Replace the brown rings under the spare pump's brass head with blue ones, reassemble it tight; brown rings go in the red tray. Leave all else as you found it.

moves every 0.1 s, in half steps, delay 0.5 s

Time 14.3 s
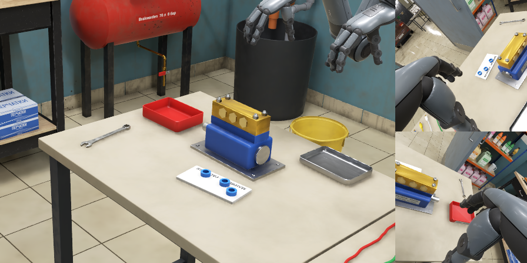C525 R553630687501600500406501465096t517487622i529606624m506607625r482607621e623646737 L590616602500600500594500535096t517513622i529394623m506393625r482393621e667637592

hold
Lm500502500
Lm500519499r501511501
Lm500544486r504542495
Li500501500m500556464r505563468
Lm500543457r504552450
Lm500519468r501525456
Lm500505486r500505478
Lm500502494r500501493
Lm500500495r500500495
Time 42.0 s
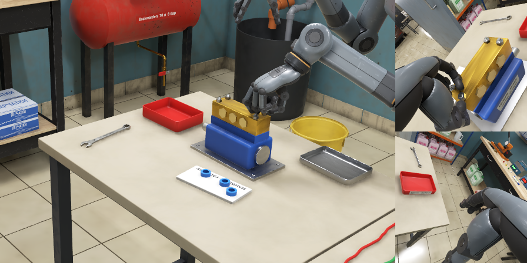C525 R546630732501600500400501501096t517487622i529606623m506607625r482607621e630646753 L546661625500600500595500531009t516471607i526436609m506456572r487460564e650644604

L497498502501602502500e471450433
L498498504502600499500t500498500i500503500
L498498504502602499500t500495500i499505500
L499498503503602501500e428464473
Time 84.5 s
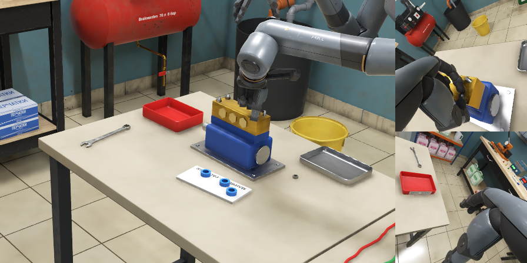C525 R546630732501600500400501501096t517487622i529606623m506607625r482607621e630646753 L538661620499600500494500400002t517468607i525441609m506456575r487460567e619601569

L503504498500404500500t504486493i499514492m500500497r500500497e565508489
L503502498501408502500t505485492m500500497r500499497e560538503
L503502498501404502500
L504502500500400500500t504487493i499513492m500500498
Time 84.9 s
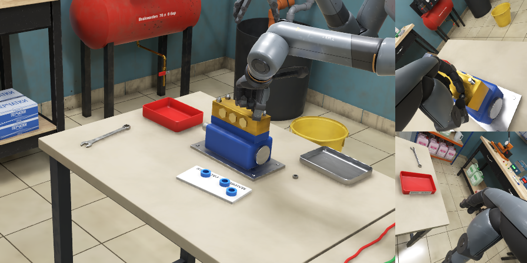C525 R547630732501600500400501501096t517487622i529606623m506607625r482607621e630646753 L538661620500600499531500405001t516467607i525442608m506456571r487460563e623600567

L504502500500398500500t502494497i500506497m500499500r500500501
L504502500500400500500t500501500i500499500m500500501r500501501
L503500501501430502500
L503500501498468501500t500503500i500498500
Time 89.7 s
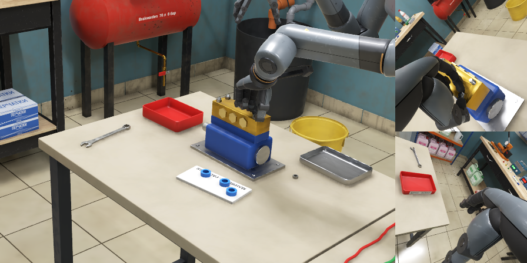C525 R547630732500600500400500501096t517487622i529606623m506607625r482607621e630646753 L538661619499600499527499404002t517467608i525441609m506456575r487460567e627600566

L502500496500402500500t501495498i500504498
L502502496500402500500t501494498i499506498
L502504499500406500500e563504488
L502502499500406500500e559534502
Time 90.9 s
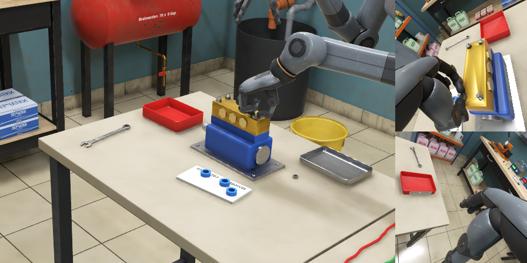C525 R546630732501600500400501501096t517487622i529606623m506607625r482607621e630646753 L539660619500600500598500480000t516466607i525443609m506456570r487459562e640609567

Lm500500502r500500502
Lt501502500m500500503r500500503
Lm500500503r500500503
L500500500500530500500r500500502
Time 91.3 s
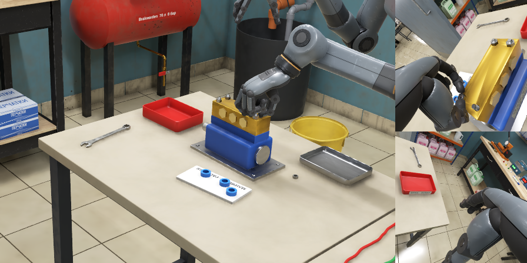C525 R546630732501600500400501501096t517487622i529606623m506607625r482607621e630646753 L539661619500600500597500523003t516468607i525442609m506456570r487460563e640622576

L498502501500572500500
L498500501500594500500m500500501
L498500501500602500500
L497500502503598501500
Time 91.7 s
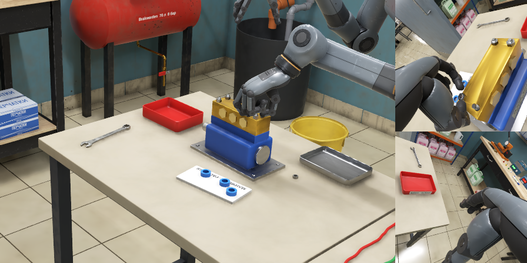C525 R546630732501600500400501501096t517487622i529606623m506607625r482607621e630646753 L539661619500600500597500523009t517471607i525437609m506456573r487460565e640622576

L496500500503594501500
L497498499502594499500t500495500i499505500
L499496503502598499500
L499496505504602500500i499505500
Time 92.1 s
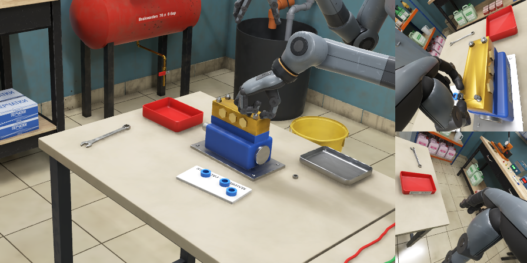C525 R547630732500600500400500501096t517487622i529606623m506607625r482607621e630646753 L539661619501600499595499470009t517472607i525436609m506456574r487460566e641612569

L500498507504604500500i499505500
L500498504502580499500t500503500i500501499
L500498504500542500500t501496498i500507496m500500499r500500499
L502500499500490500500t502488494i499512492m500500497r500500497
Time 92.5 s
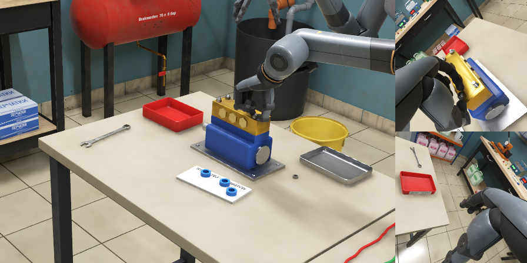C525 R546630732500600500400500501096t517487622i529606623m506607625r482607621e630646753 L539661619500600498560498420008t517471607i525437609m506456575r487460566e632598564

L502500496499438498500t503484492i499515490
L502502496499408498500m500500497r500500497
L502502496500400500500t504481490i499517489m500500497r500500497
L503502498500402500500m500500497e569494482
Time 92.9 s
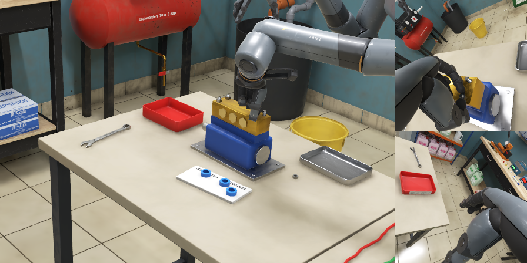C525 R546630732501600500400501501096t517487622i529606623m506607625r482607621e630646753 L538661620499600500492500400003t517469607i525442609m506456575r487460566e618602570

L503502498500404500500m500500497r500500497e563526497
L503502498501402502500m500500497r500500497
L504502500501400502500e545570524
L504502500501400502500t504489495i499511494r500500499
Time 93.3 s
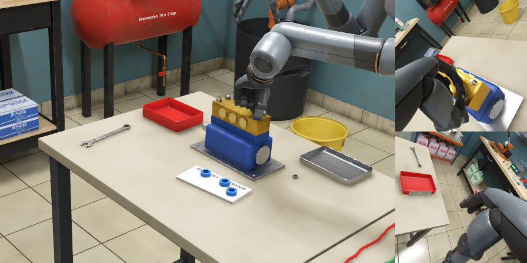C525 R546630732501600500400501501096t517487622i529606623m506607625r482607621e630646753 L538661620500600499529499404002t516468607i525443608m506456572r487460563e625600567

L504502500500398500500t501498499i500502499m500500501r500500501
L504500500500412500500t501501500i500499500m500500502r500500502
L504500502501450502500t500502500i500498500
L502500503500500500500t500503500i500497500
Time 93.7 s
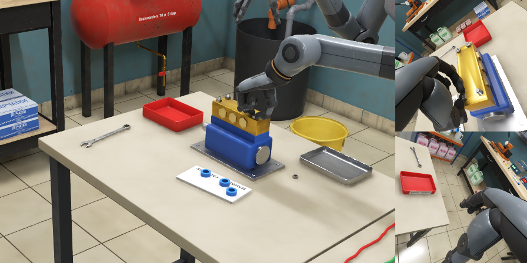C525 R546630732501600500400501501096t517487622i529606623m506607625r482607621e630646753 L538661619500600499590499456001t514467607i525443609m506456567r487460559e638603565

L500502500500552500500t500504500i500497500
L497500499500586500500t501503500i500495500m500500502r500500502
L498500501502600499500t502502500m500500504r500500504
L497498502503602501500t502501500m500500504r500500504
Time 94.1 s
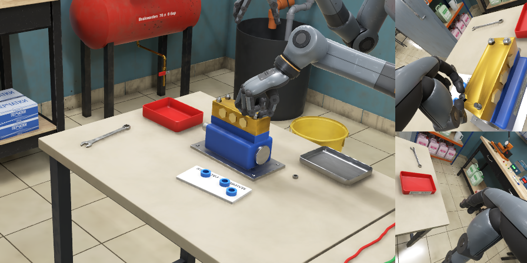C525 R546630732501600500400501501096t517487622i529606623m506607625r482607621e630646753 L539661619500600500598500520001t514467607i525443609m506456568r487460560e641620574

L497500502503596501500t502500500m500500504r500500504
L497500502502592499500t502497500i500503500r500500503
L497498502502596499500t501495500i499505500e442494509
L498496504503602501500
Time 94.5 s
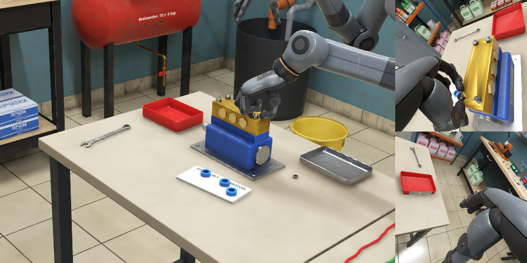C525 R547630732500600500400500501096t517487622i529606623m506607625r482607621e630646753 L539661619501600499597499478007t514471607i525438609m506456570r487460562e641614570

L500496504503604501500i499505500
L500496504503594501500t500503500i499505500
L500498504502556499500t501499499i500503498
L501500502501512497500t501492496i499509494m500500497r500500497
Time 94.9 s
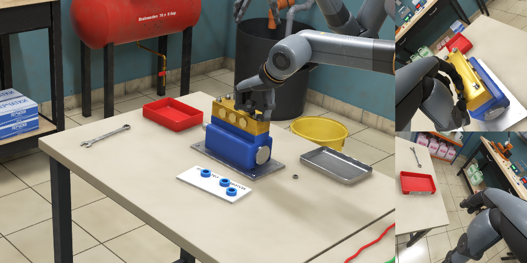C525 R546630732500600500400500501096t517487622i529606623m506607625r482607621e630646753 L538661619500600498559498419006t517470607i525438609m506456574r487460566e633598564

L502500499499458498500t503484492i499514490
L502500496498416501500t502486493i499512492m500500497r500500497
L502500496500400500500t503486494i499512493m500500497r500500497
L504502495499398498500t503485493i499514492m500500497r500500497e569480475
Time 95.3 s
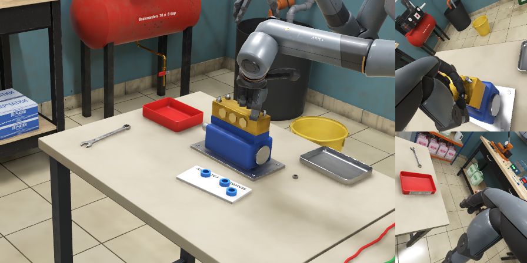C525 R546630732501600500400501501096t517487622i529606623m506607625r482607621e630646753 L538661620499600500494500400002t517468607i525443610m506456575r487460567e619602570

L503502498500402500500t504483492i499516490m500500497r500500497e567510490
L504502500501404502500t504482491i499517489m500500497r500500497e560540506
L504502500501402502500m500500497
L504502500500400500500t503486493i499513492
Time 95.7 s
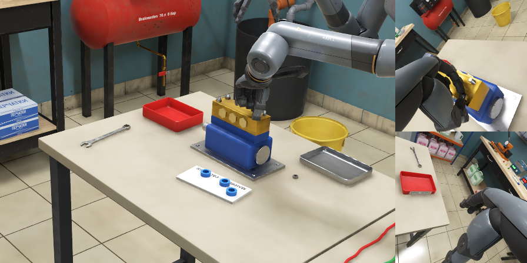C525 R546630732501600500400501501096t517487622i529606623m506607625r482607621e630646753 L538661620499600499532499405001t516467607i525444608m506456571r487460564e624601568

L505502501500398500500t501495498i499505498m500500501r500500501
L505502501500402500500t500501500i500499500m500500502
L504500502500438500500t500502500
L502502503498476501500t501503500i500498500
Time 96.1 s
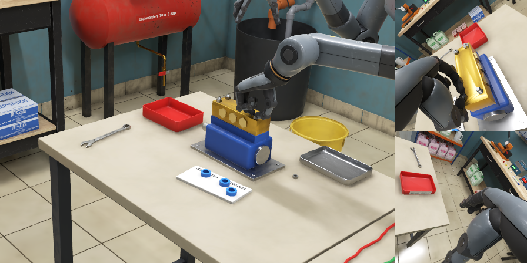C525 R546630732501600500400501501096t517487622i529606623m506607625r482607621e630646753 L538660619500600499587499450000t516466607i525443609m506456567r487460560e637603565

Lt500504500i500497500
Lt501505500i501494500m500500501r500500501
Lt501503500m500500504r500500504
L500498500m500500505r500500505
